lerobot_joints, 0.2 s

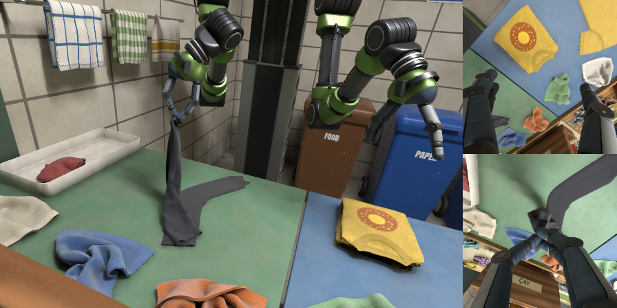R joints -29 20 115 -56 -112 -120, 540 -88 1068, 21 -8 -97, -48 86 -18, 0, tips 0 -7 146, 12 3 147, -12 4 148. L joints 23 12 131 -16 -95 -168, 484 435 1082, 12 12 -99, 71 69 17, 126, tips 0 75 145, 12 -74 147, -12 -74 147. Torso joints 656. Base. Camera 1111 264 1273, -86 -29 -43, -36 93 8
{"right_j1.pos": -29.3, "right_j2.pos": 19.8, "right_j3.pos": 115.1, "right_j4.pos": -55.7, "right_j5.pos": -111.7, "right_j6.pos": -120.3, "right_grip.pos": 0, "right_thumb_x.pos": 0.0, "right_thumb_y.pos": -7.5, "right_thumb_z.pos": 145.9, "right_index_x.pos": 11.5, "right_index_y.pos": 2.9, "right_index_z.pos": 147.2, "right_middle_x.pos": -11.5, "right_middle_y.pos": 4.0, "right_middle_z.pos": 147.6, "left_j1.pos": 23.0, "left_j2.pos": 12.1, "left_j3.pos": 131.0, "left_j4.pos": -16.1, "left_j5.pos": -94.9, "left_j6.pos": -167.6, "left_grip.pos": 100, "left_thumb_x.pos": 0.0, "left_thumb_y.pos": 75.2, "left_thumb_z.pos": 145.4, "left_index_x.pos": 11.5, "left_index_y.pos": -74.1, "left_index_z.pos": 146.5, "left_middle_x.pos": -11.5, "left_middle_y.pos": -74.1, "left_middle_z.pos": 146.5, "t1.pos": 656.3, "forward.pos": 0.0, "left.pos": 0.0, "turn_left.pos": 0.0}

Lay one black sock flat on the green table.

{"right_j1.pos": -29.0, "right_j2.pos": 17.1, "right_j3.pos": 116.7, "right_j4.pos": -55.7, "right_j5.pos": -111.4, "right_j6.pos": -119.2, "right_grip.pos": 0, "right_thumb_x.pos": 0.0, "right_thumb_y.pos": 5.1, "right_thumb_z.pos": 139.9, "right_index_x.pos": 11.5, "right_index_y.pos": -7.1, "right_index_z.pos": 142.5, "right_middle_x.pos": -11.5, "right_middle_y.pos": -7.0, "right_middle_z.pos": 142.4, "left_j1.pos": 23.0, "left_j2.pos": 12.1, "left_j3.pos": 131.0, "left_j4.pos": -16.1, "left_j5.pos": -94.9, "left_j6.pos": -167.5, "left_grip.pos": 100, "left_thumb_x.pos": 0.0, "left_thumb_y.pos": 75.2, "left_thumb_z.pos": 145.4, "left_index_x.pos": 11.5, "left_index_y.pos": -74.1, "left_index_z.pos": 146.5, "left_middle_x.pos": -11.5, "left_middle_y.pos": -74.1, "left_middle_z.pos": 146.5, "t1.pos": 656.3, "forward.pos": 0.1, "left.pos": 0.0, "turn_left.pos": 0.0}
